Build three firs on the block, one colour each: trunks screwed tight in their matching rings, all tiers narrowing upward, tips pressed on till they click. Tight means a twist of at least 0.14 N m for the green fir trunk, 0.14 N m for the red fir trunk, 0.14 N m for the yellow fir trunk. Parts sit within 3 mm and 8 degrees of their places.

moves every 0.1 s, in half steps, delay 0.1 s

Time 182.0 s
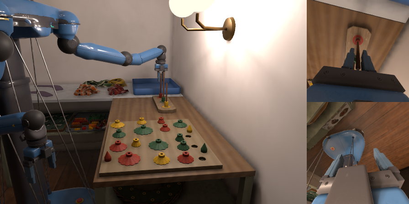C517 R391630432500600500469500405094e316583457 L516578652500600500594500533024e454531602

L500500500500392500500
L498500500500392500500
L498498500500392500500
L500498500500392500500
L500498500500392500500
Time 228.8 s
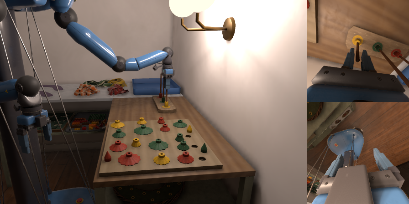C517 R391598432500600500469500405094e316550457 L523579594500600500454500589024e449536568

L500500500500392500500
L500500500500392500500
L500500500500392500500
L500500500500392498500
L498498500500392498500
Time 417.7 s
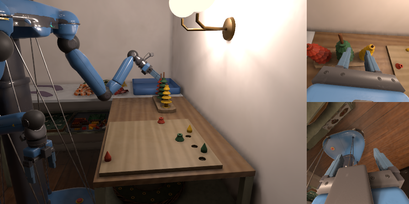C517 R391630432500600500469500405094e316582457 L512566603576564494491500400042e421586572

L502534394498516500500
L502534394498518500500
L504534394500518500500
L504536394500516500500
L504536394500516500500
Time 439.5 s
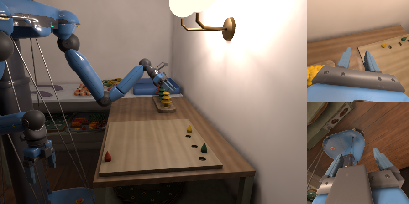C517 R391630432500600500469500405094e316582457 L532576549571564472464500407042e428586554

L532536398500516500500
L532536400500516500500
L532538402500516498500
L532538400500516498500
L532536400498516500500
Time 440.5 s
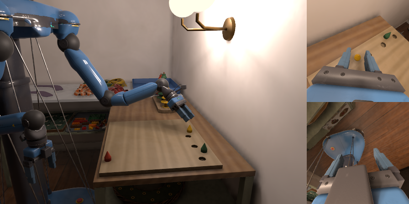C517 R391630432500600500469500405094e316582457 L549599498561565454440500420042e437581538

L504516494
hold
hold
hold
hold
hold
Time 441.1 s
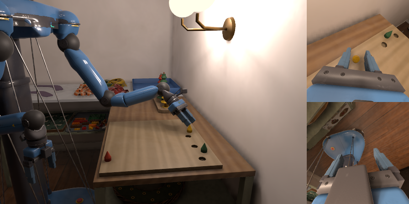C517 R391630432500600500469500405094e316582457 L549601497561564454440500420042e436581538

hold
L500498500500502500500
hold
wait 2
L500508500
L500518500
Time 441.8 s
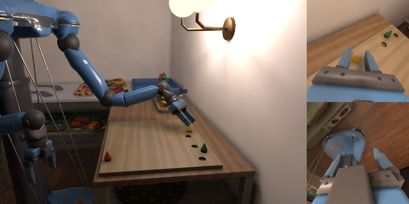C517 R391630432500600500469500405094e316582457 L549601497561564453439501421042e437581538

L498528502
L500534502
L500528500
L500520500500500500460
L498512500500500500460
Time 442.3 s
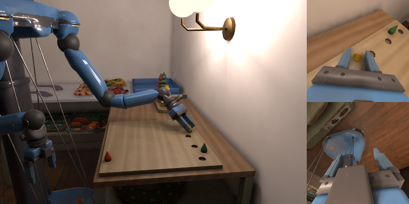C517 R391630432500600500469500405094e316582457 L549609498561564453439500421042e436581538

L498506500500500500460
L500500500500500500467
hold
hold
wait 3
L500488500
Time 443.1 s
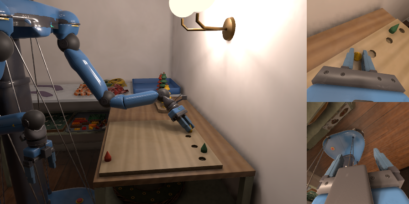C517 R391630432500600500469500405094e316582457 L549609498561564453439500421026e435581538

L500474500
L500456500
L500444500
L500452500
L500468500
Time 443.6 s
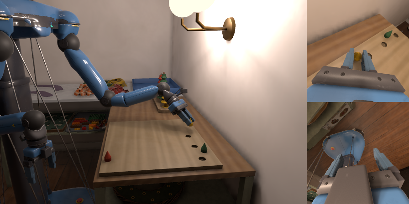C517 R391630432500600500469500405094e316582457 L549598498561564453439500421026e437580538

L500484500
hold
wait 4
L498500498
hold
hold
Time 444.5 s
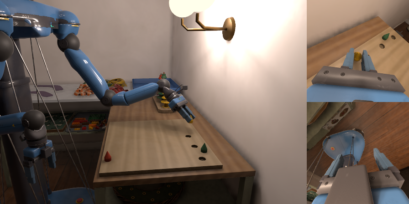C517 R391630432500600500469500405094e316582457 L549596497561564453439500421026e438580538

L500500500
hold
L500498502
L496494514500496500500
L492488532500494500500
L484478560500490500500
L480466584500488500500
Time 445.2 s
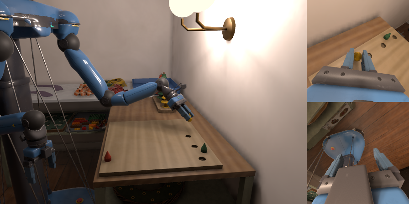C517 R391630432500600500469500405094e316582457 L547594505563564456443500418026e435582540

L476462596500486500500
L476460600500484500500
L476460602500484502500
L476460602500484502500
L474460602500484500500
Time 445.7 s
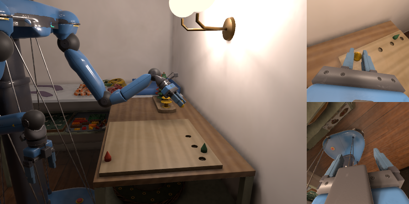C517 R391630432500600500469500405094e316582457 L541583532568564466455500411026e431585549

L474460604500484500500
L476462604500482500500
L476460602500482500500
L476460602500484500500
L476462602500484500500
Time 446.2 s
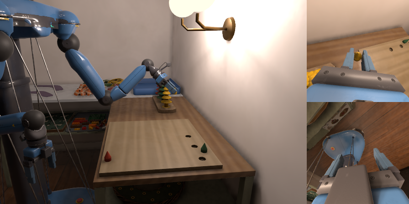C517 R391630432500600500469500405094e316582457 L534572560573564477470500405026e430584558

L474462604500484502500
L474462604500484502500
L476468600500484500500
L478476592502486500500
L484492566502490500500
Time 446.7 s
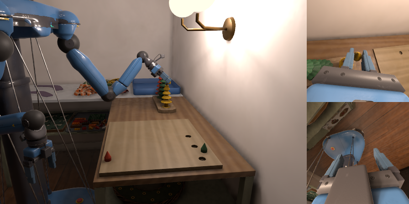C517 R391630432500600500469500405094e316582457 L527563588576564488484500401026e431581569

L490506540500494500500
L496508516500496500500
hold
hold
hold
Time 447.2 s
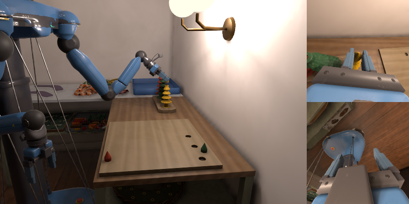C517 R391630432500600500469500405094e316582457 L525564593576564490487500401026e430581571

L500506502
L500512502
L500514502
L500512500
L500506500
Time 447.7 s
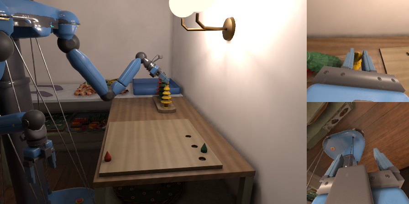C517 R391630432500600500469500405094e316582457 L525567593576564490487500401026e429582570

hold
hold
L500510500
L500516500
L500520500
L500524502
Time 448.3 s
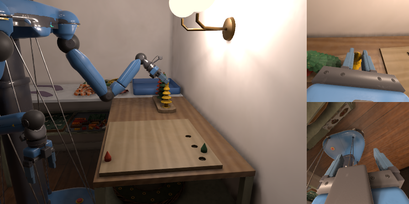C517 R390630432500600500469500405094e316582457 L525568593577564490487500401026e427583570

L502522502
hold
hold
L500508500
L500504500
L502498502
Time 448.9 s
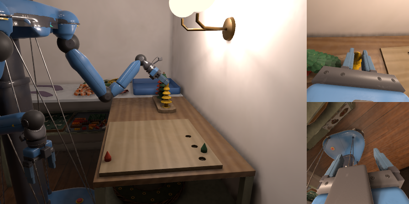C517 R390630432500600500469500405094e316582457 L525570593577564490487500401026e427584569

L502496502
L500494500
hold
hold
L500494500500500498516
hold
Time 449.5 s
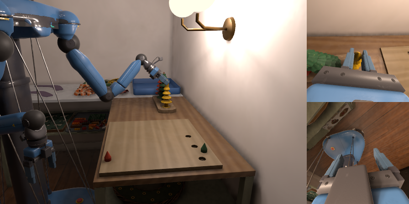C517 R391630432500600500469500405094e316582457 L526570593576565490487500401026e428583570

hold
hold
hold
hold
L492498502
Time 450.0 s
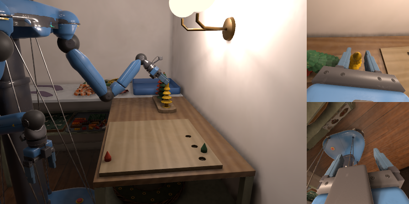C517 R390630432500600500469500405094e316582457 L526569593576564490487500401042e428583570

L478492504
L464486500
L454482496500502500500
L452486474500508500500
L454498438500514502500
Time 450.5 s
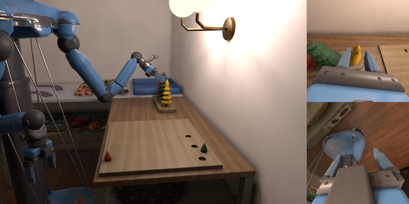C517 R390630432500600500469500405094e316582457 L516565591576564488485500401042e424585569

L458510410500520502500
L460518396500522500500
L462520392500524500500
L462520392500524500500
L462520392498524500500
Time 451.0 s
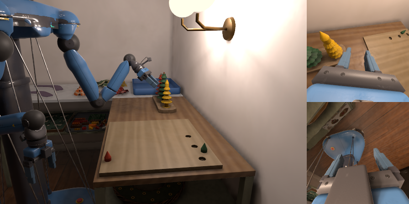C517 R391630432500600500469500405094e316582457 L505569564572564474465501406042e413591558

L462520394498524500500
L462520394500524500500
L462520392500524502500
L462520392500524502500
L462520392498524500500
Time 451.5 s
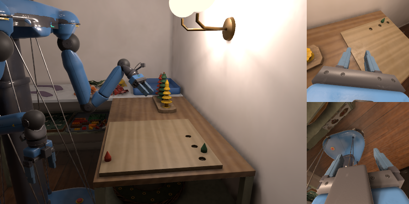C517 R391630432500600500469500405094e316582457 L494575535564565459446500416042e402595549

L462520394498524500500
L462518394500524500500
L462520392500524500500
L464520394498522500500
L464520394498522500500
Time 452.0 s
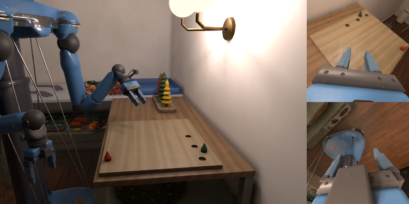C517 R391630432500600500469500405094e316582457 L484581505554565446429500430042e393596546

L462520394498524500500
L462522394500524500500
L464522394500524500500
L464522394498524500500
L464520394498522500500
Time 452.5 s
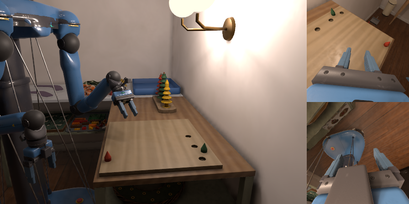C517 R391630432500600500469500405094e316582457 L473587476541564435415500447042e392596544

L464520394500522500500
L462520394500524500500
L462520394498524500500
L464520394498522500500
L464524398500522500500
